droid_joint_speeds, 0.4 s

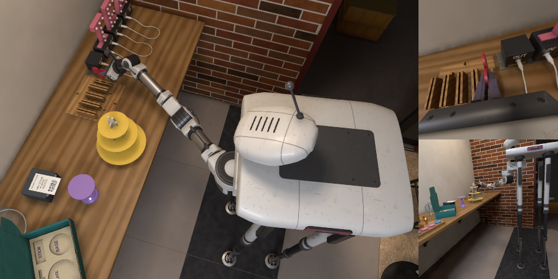R joints 55 71 -27 35 -128 59 -33, 891 -546 927, 76 -13 -64, -18 -98 -1, 4. Torso joints 635. Base. Camera 339 424 2317, 0 -43 -90, -99 -9 5

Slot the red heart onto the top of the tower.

[0.09, 0.12, -0.05, 0.24, 0.00, 0.26, 0.21, 1.00, 0.000, 0.000, 0.000, 0.000]
